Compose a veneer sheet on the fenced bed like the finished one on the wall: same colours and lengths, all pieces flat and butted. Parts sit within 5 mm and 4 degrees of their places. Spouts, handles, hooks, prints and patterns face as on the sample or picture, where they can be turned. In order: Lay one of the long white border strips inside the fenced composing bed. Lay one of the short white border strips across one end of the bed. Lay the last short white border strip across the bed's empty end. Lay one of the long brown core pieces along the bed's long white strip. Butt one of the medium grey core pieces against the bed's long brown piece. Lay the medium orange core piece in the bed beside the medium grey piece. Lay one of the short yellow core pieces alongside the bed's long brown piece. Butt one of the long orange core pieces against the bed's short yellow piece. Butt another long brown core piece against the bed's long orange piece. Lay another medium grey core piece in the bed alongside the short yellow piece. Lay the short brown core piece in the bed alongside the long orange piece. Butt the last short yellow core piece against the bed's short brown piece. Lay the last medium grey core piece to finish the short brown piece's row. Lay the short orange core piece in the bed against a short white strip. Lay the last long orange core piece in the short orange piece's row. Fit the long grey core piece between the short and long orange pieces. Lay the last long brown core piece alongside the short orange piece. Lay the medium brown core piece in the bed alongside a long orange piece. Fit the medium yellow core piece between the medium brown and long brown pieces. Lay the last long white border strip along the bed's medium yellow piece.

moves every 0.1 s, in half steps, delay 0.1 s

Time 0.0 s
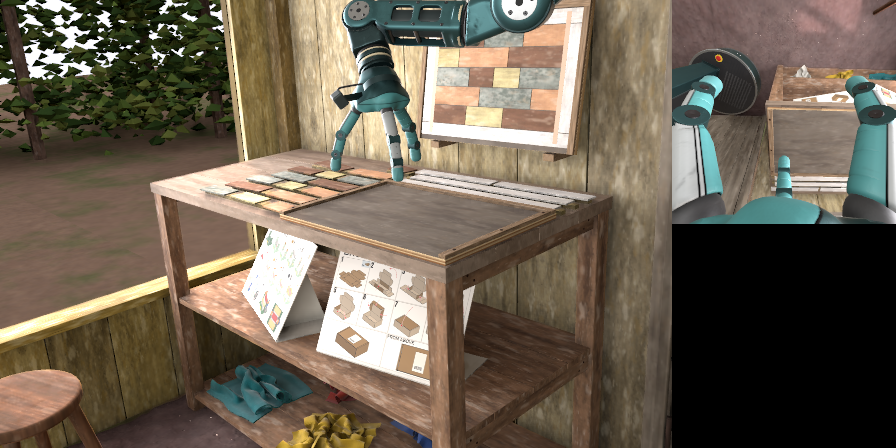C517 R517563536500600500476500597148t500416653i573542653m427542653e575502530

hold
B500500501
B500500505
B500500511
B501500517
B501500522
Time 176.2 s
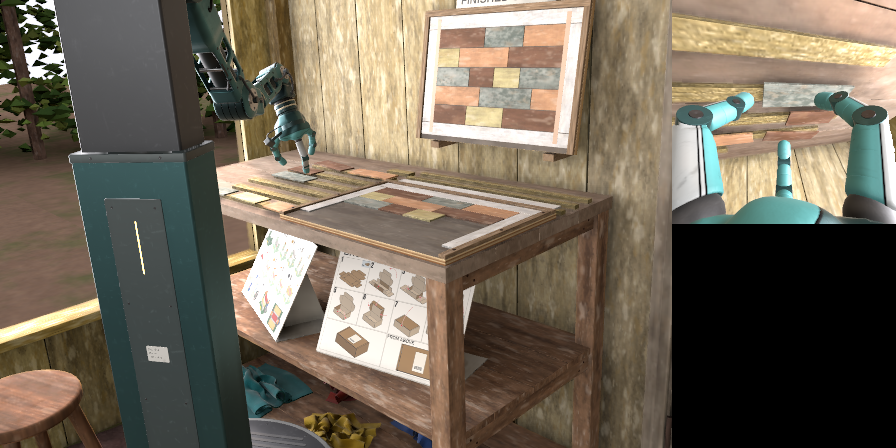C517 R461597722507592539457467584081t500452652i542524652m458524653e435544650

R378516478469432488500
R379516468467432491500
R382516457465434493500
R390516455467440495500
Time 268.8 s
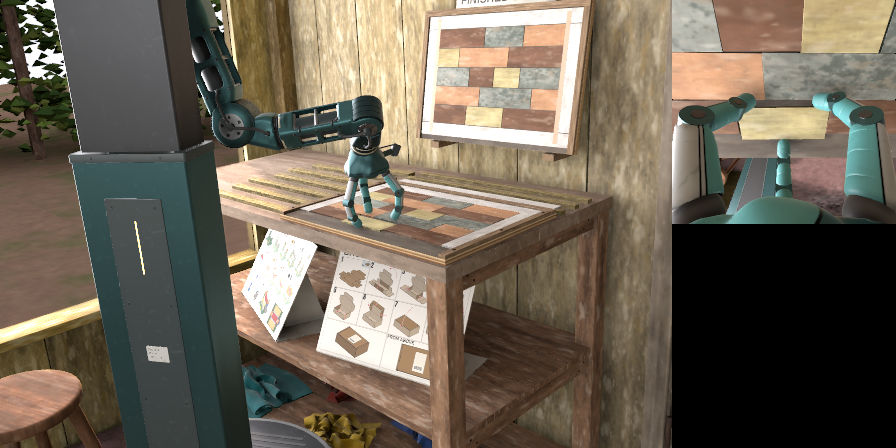C517 R513607609508600506521505402076t500454652i540523653m460523652e447550595

hold
hold
hold
R504492502t500503500i497498500m502499500
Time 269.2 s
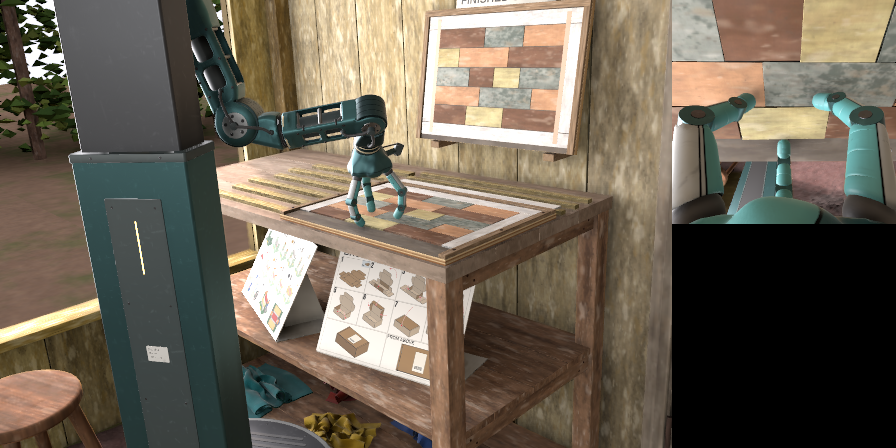C517 R514607610508600506521505402077t500454652i540523653m460523652e448550595

R511482507t500505500i495497500m504497500
R526476520500506500500
R539478531498514502500t500505500i495497500m504497500
R547486536498524504500t500501500i499499499m501499500
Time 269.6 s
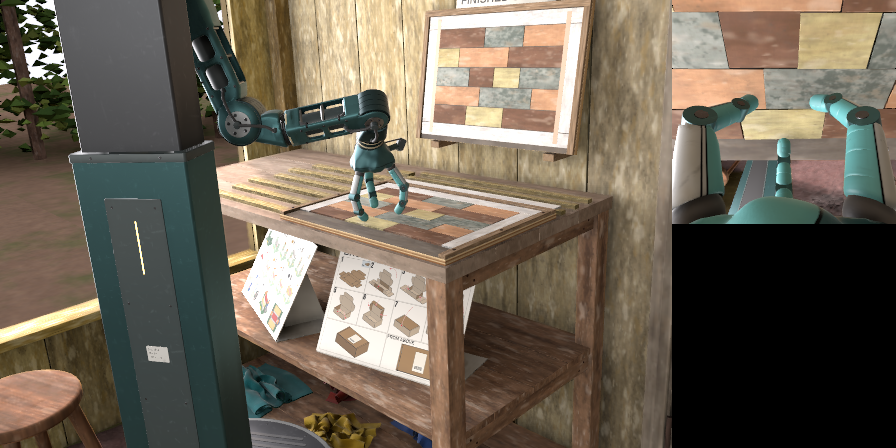C517 R517604612508600506520505402069t500458652i537521653m463522653e450549596

R547494536496532504500t500504499i494497498m505497499
R545498536496534504500t500502500i499499500m502499500
R545498534496536504500t500503499i495497499m504497499
R545500534496536504500t500508499i491495498m509495498
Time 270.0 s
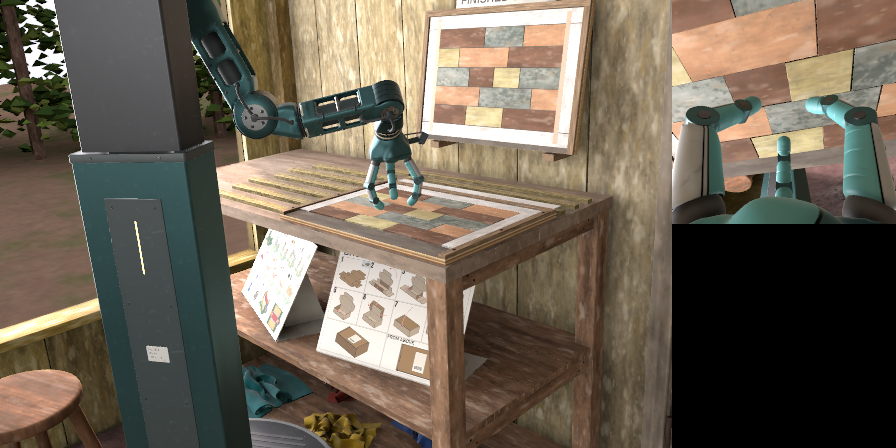C517 R527602620505600502499502400060t500462652i532519652m466519652e457546599

R545500532494536504500t500500501i501501500m500500501
R545500532494536502500t500498501i504502501m498501501
R545500534496536502500
R545500534496534504500t500498500
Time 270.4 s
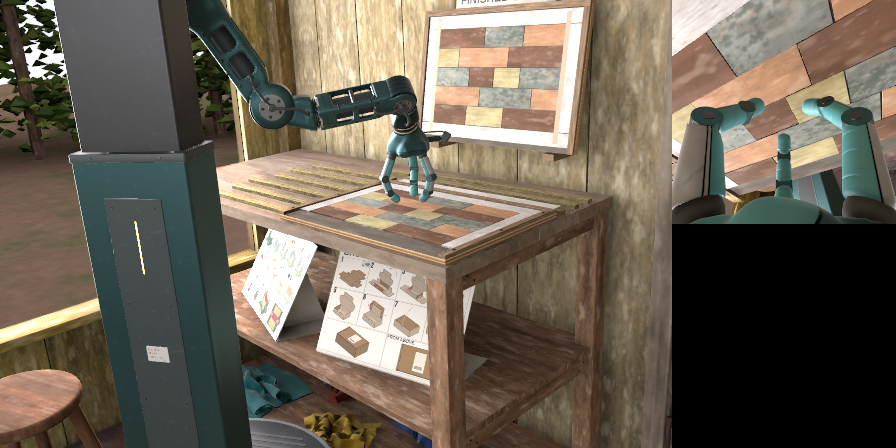C517 R536602627501600498472498404055t500464652i531518652m469518652e465542603

R545498534496534504500
R545498534496536504500
R545500534494536502500
R545500534494536502500
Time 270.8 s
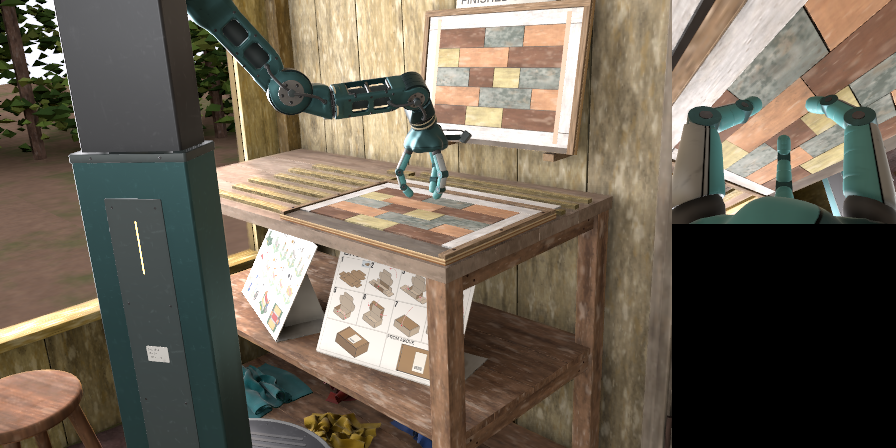C517 R545602634496600495449494415060t500462652i533519652m467519652e474536608

R543498535496534504500
R536498527498528502500
R526498520498520500500
R511500509498510500500
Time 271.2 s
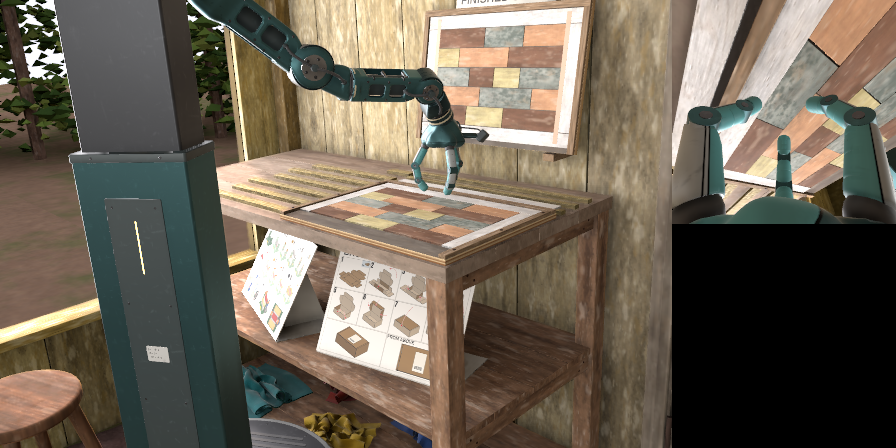C517 R554602641492599493430489430060t500462652i533519652m467519652e485525615

hold
hold
hold
hold
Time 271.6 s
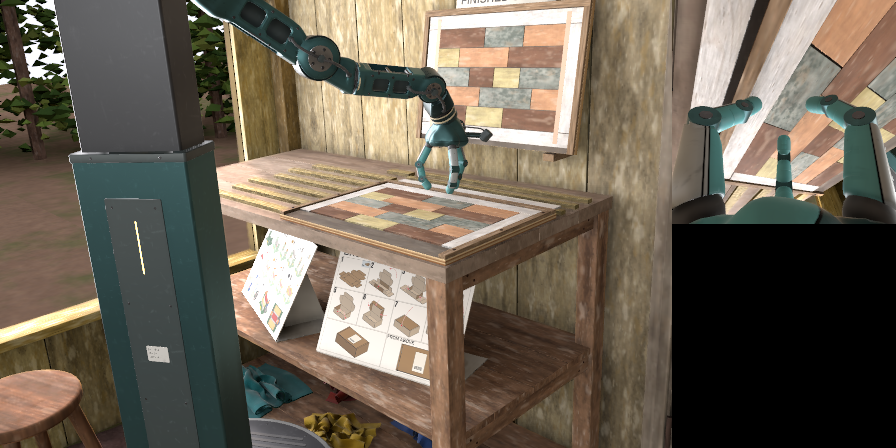C517 R556601642491599492427489433060t500462652i533519652m467519652e487522617

hold
Re500508500
Re496516498
R500498500e494524498
Re494528498
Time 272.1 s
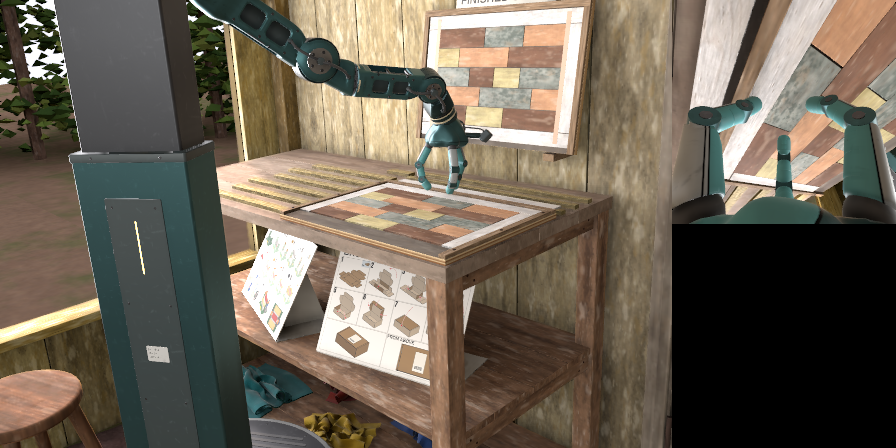C517 R556602642492599493427489433060t500462652i533519652m467519652e487524616

Re494530498
Re494534498
Re494536498
Re496538498
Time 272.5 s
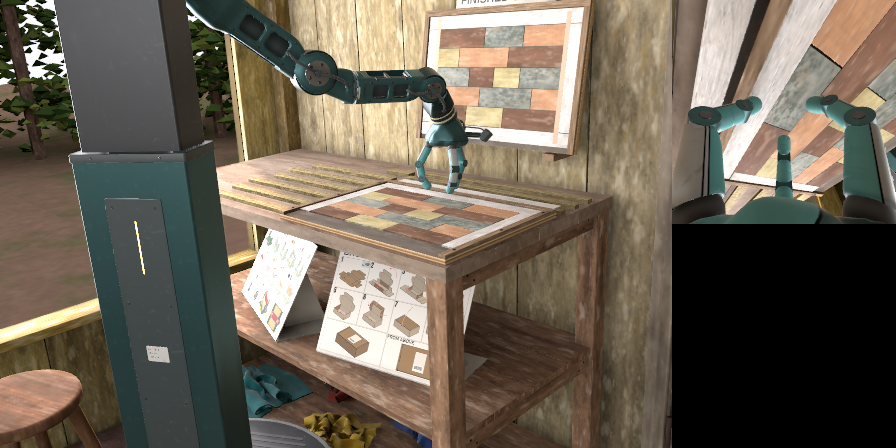C517 R556601642492599493427489433060t500462652i533519652m467519652e485530616

Re498540500
Re498540500
Re500540500
Re500540500
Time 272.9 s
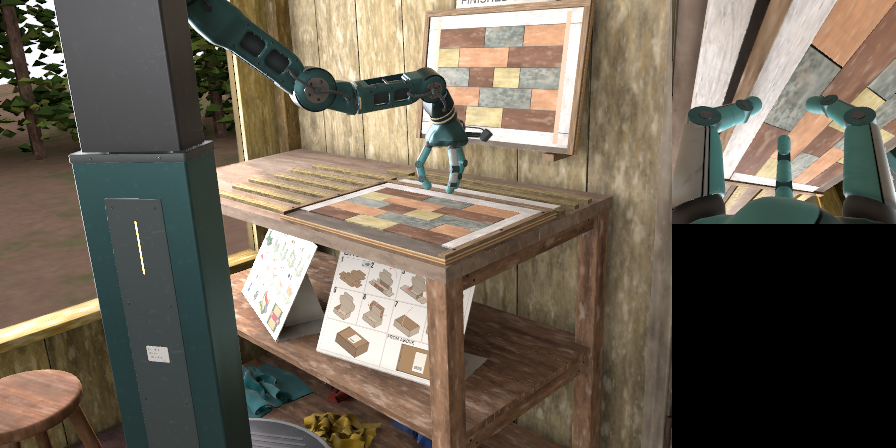C517 R556601642492599493427489433060t500462652i533519652m467519652e484539616

Re502540500
Re504538502
Re504536502
Re506534502
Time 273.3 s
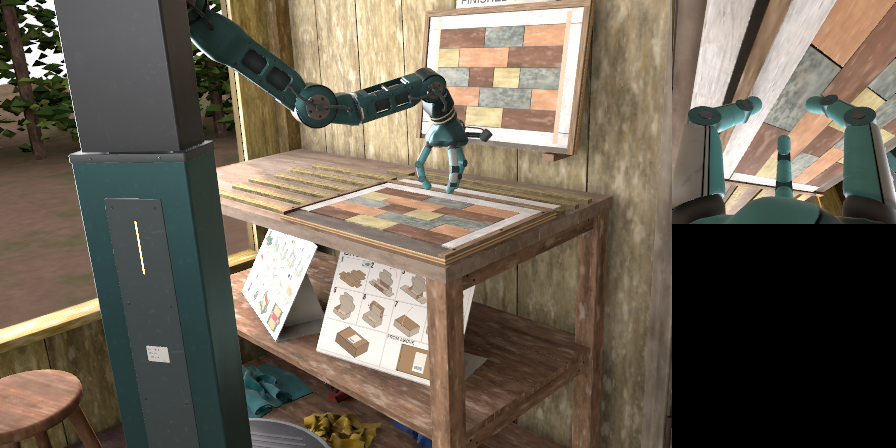C517 R556601642492599493427489433060t500462652i533519652m467519652e484547616

Re506534502
Re508534501
Re508532503
Re508530503
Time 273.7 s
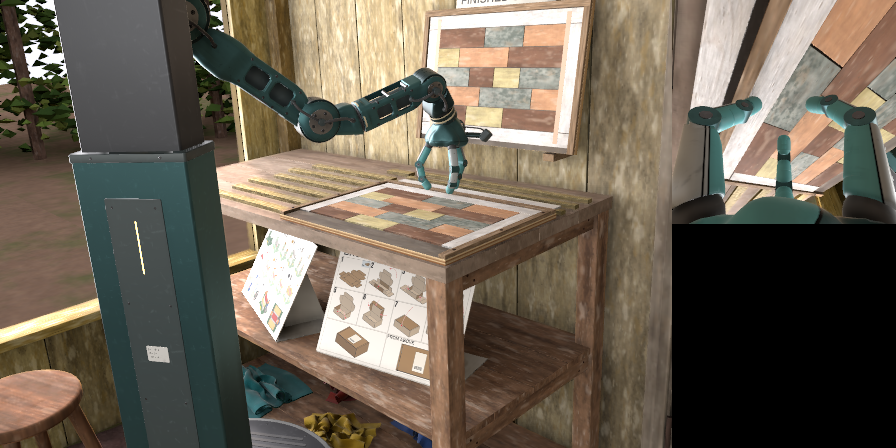C517 R556601642492599493427489433060t500462652i533519652m467519652e485555616

Re508530503
Re510530503
Re510530503
Re510528503
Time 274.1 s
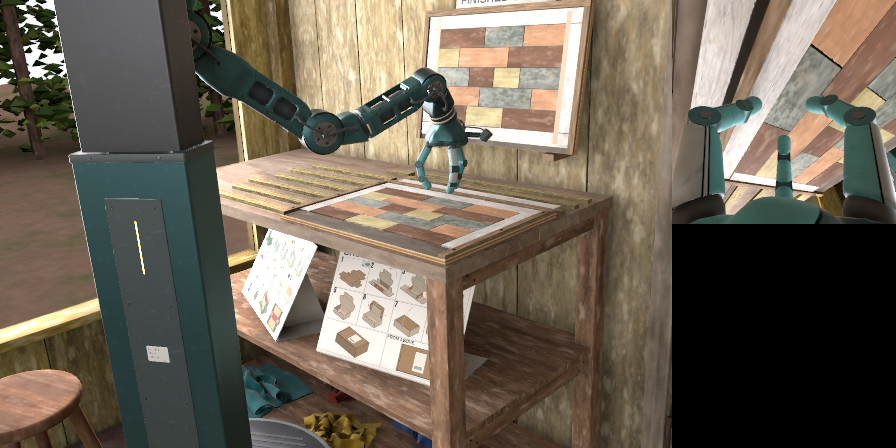C517 R556601642492599493427489433060t500462652i533519652m467519652e487561616

Re510526503
Re510526503
R500500500e512526503
Re512526503
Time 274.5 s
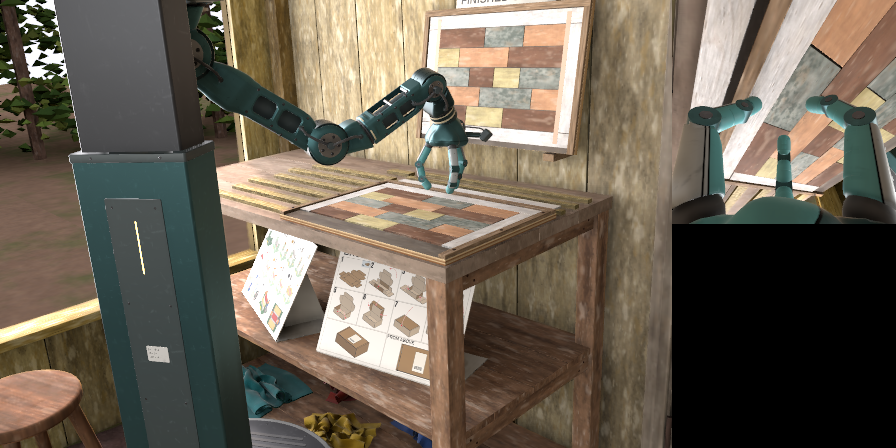C517 R556601642492599493427489433060t500462652i533519652m467519652e489567617

Re510520503
R500500500e508516503
Re506512502
Re506510502
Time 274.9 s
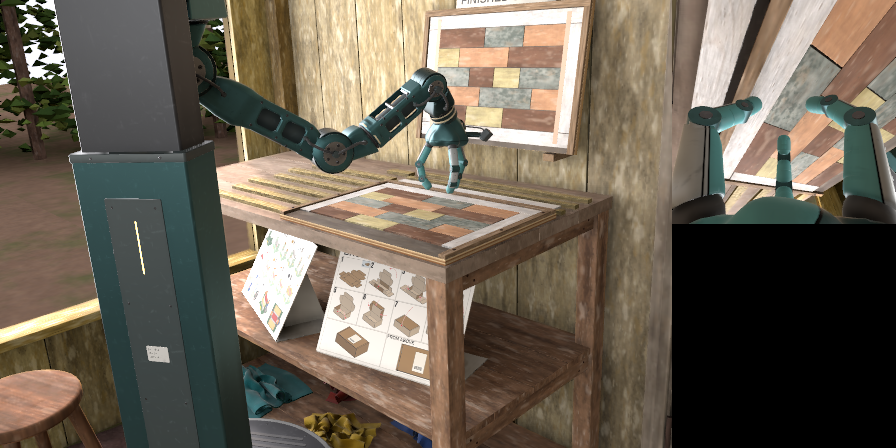C517 R556601642492599493427489433060t500462652i533519652m467519652e491572618

hold
R500502500e504506502
hold
hold
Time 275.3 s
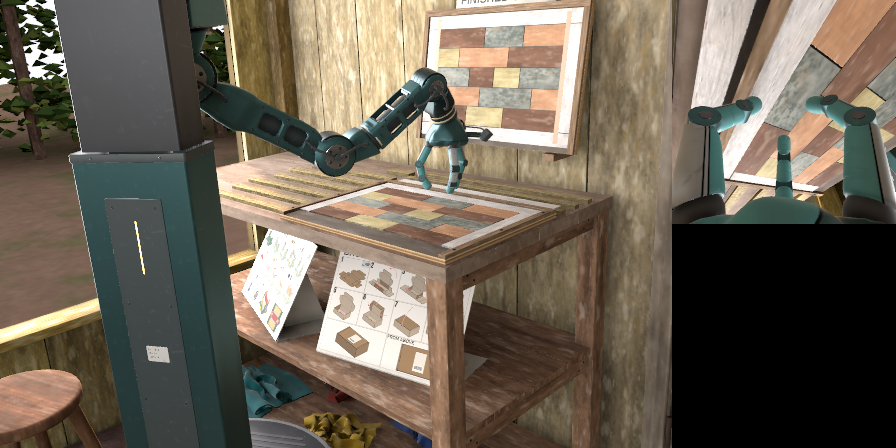C517 R556601642492599493427489433060t500462652i533519652m467519652e492574618

hold
hold
R506506505
R515508513
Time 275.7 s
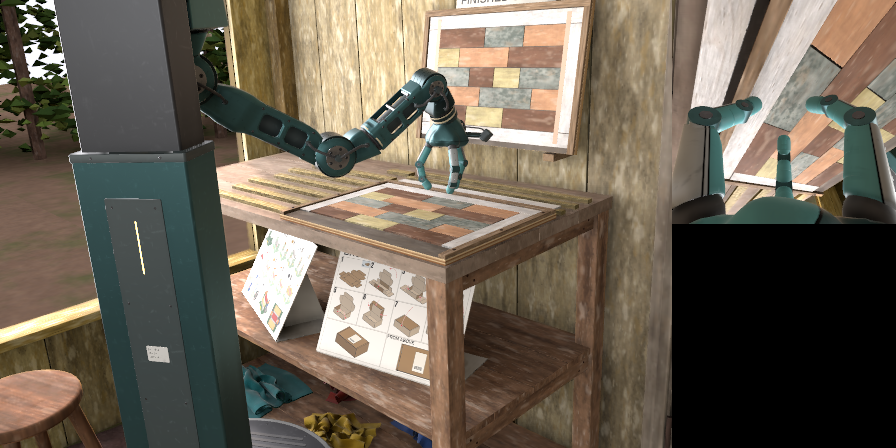C517 R556601642491599493427489433060t500462652i533519652m467519652e492574618

R524508520
R528506522
R524502518
R517500513
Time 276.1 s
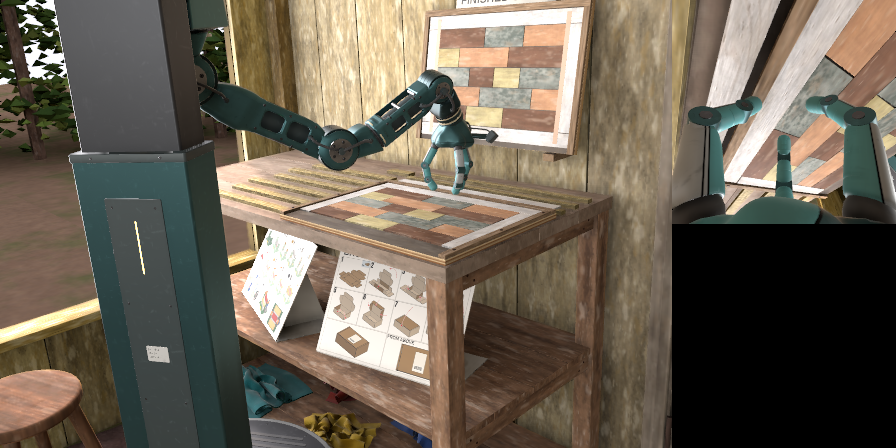C517 R560603646491599492427488433060t500462652i533519652m467519652e495570620

R509500507
hold
hold
hold
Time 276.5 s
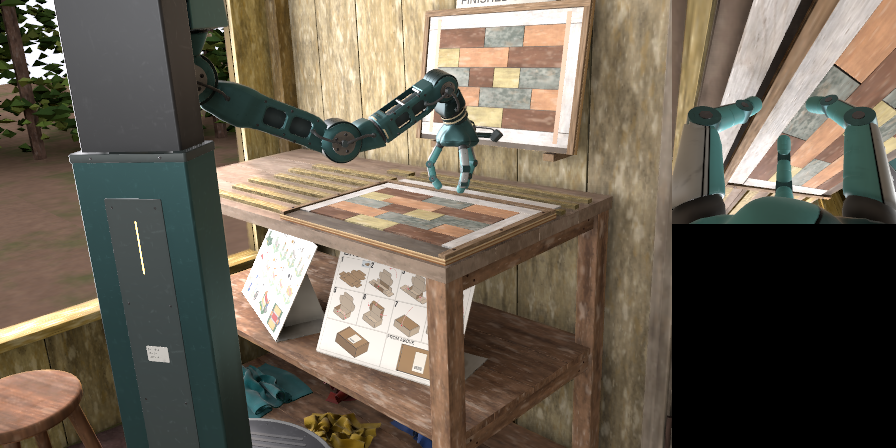C517 R563603647491599492427489433060t500462652i533519652m467519652e496567621

R500510500
R500518500
R500520500
R500516500
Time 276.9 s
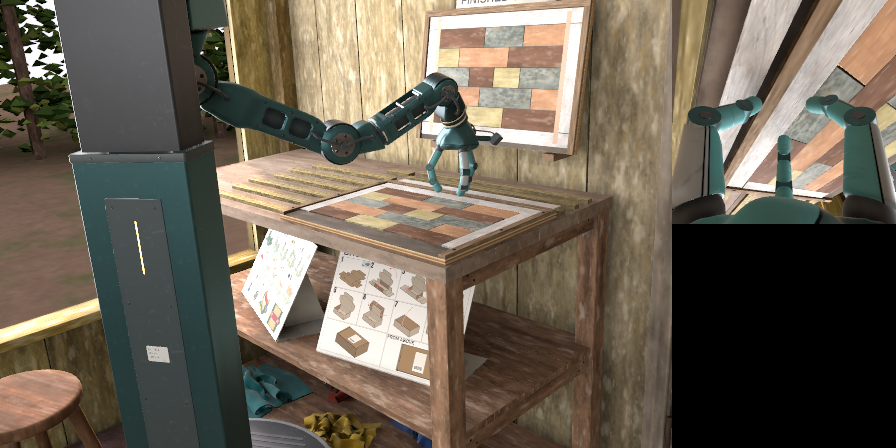C517 R563605647491599492427489433060t500462652i533519652m467519652e495568621

R502508502
R504502504
R506500505
R506500505
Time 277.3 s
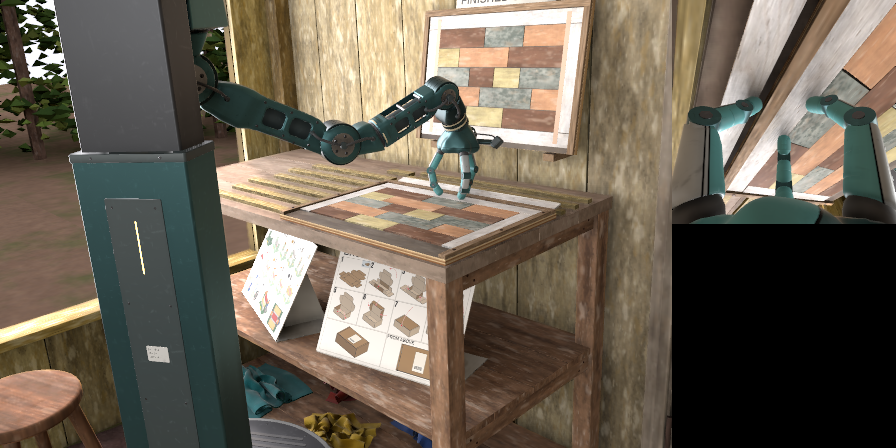C517 R563607648491599493427489433060t500462652i533519652m467519652e495568621

R504496504
R500492502
R500486502
R504484504
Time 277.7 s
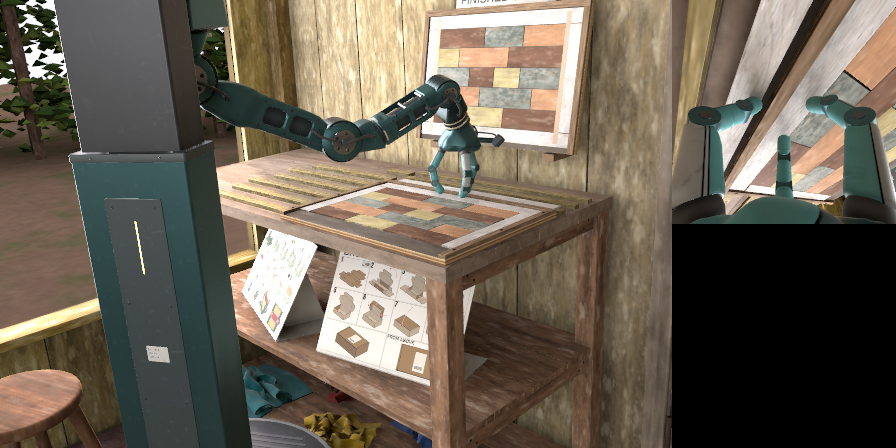C517 R564606649491599493427489433060t500462652i533519652m467519652e496566621

R511488509502500498500
R517496517
R528500528504500496500
R539500533505500494500
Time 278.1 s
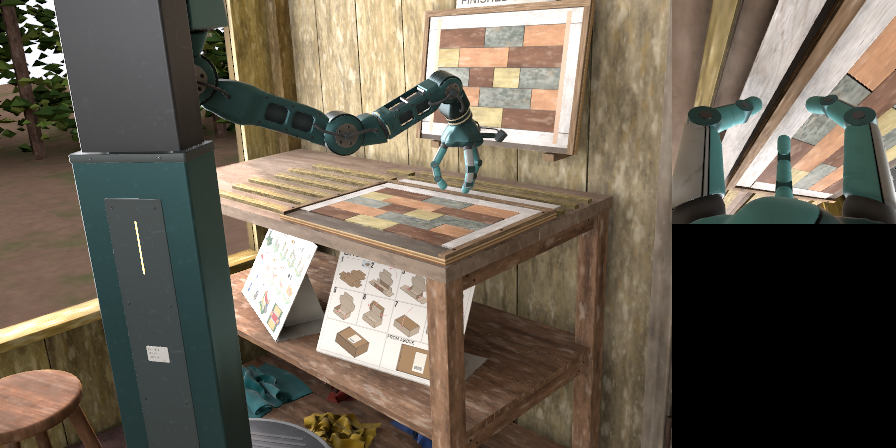C517 R567604651492599493427490433060t500462652i533519652m467519652e497563622

R534500529505500494500
R524500522504500496500
R513500513504500496500
R504498504502500498500
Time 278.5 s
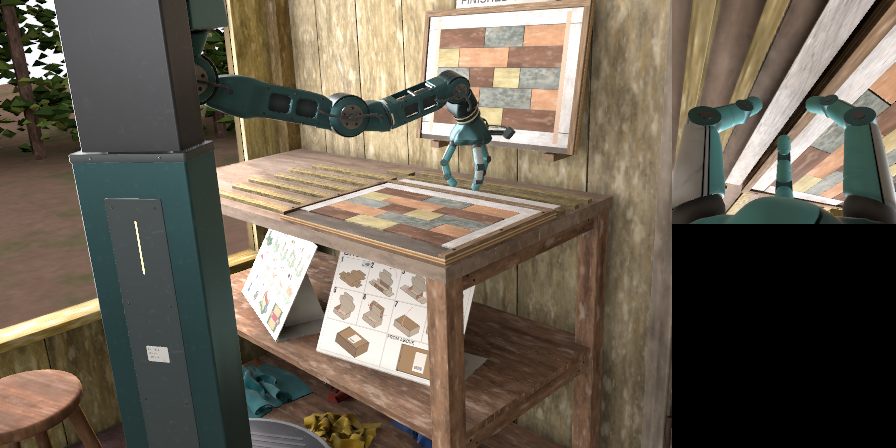C517 R573604657496600497426495433060t500462652i533519652m467519652e501554625

hold
R500500500
hold
hold
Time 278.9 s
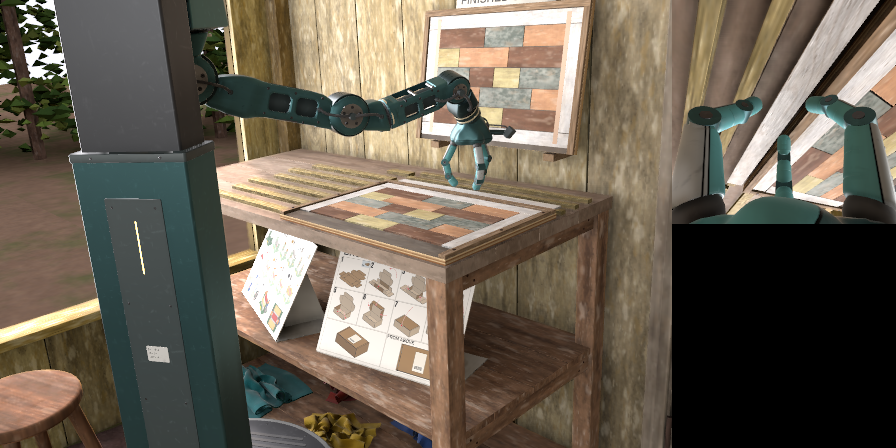C517 R574604657496600497426495433060t500462652i533519652m467519652e501553625

R490494503
R478488506
R467490511500492500500
R461492511502484500500
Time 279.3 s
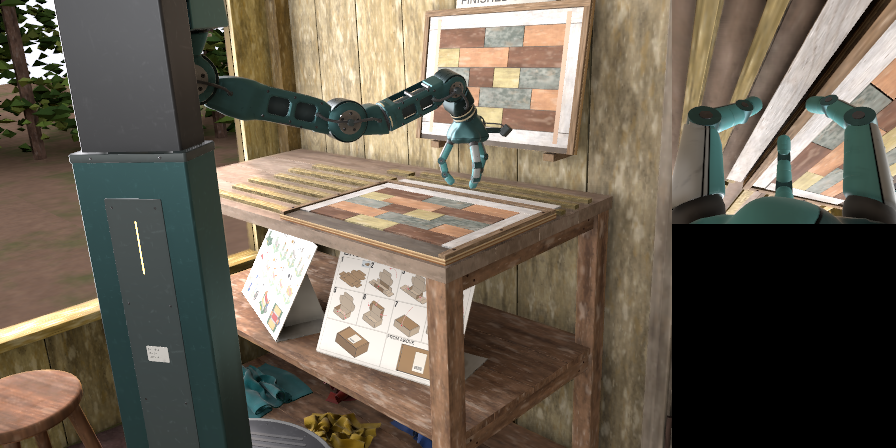C517 R571603658497600497427496432060t500462652i533519652m467519652e499557625

R465496509502474502500
R474498506502468502500
R478500506504466504500
R480502506504466504500
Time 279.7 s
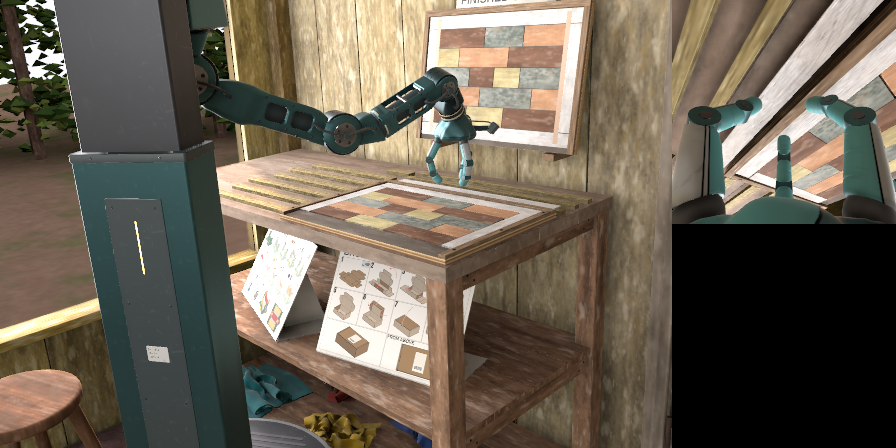C517 R564602660497600498441497419060t500462652i533519652m467519652e497563625

R480500506504464502500
R478500506504464502500
R478500506504466502500
R478502506504466504500
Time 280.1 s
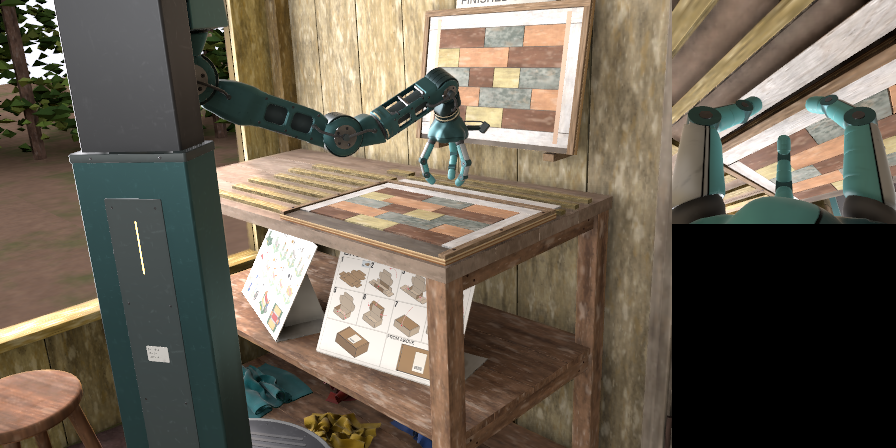C517 R559602661496600500464499407060t500462652i533519652m467519652e497564624

R478502506504466504500
R480500506504464502500
R480498506504464502500
R478498506504466502500
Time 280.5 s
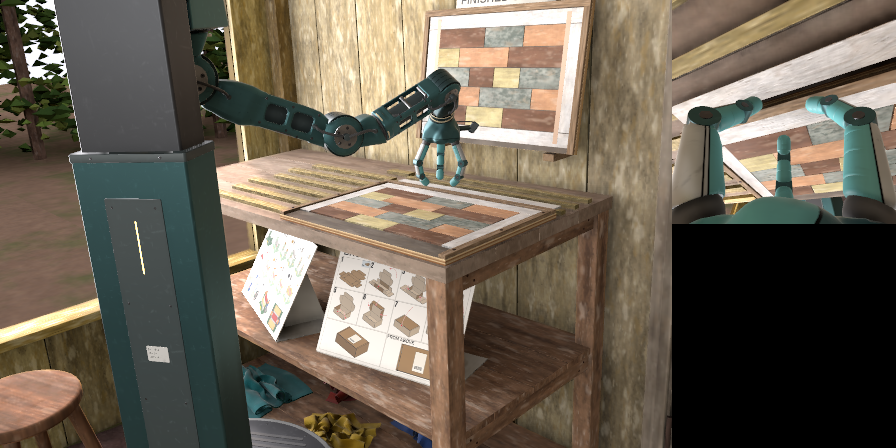C517 R555602663494600502490501401060t500462652i533519652m467519652e497564623

R478498506504466502500
R481500508502466502500
R485500507502472502500
R488502505502480502500
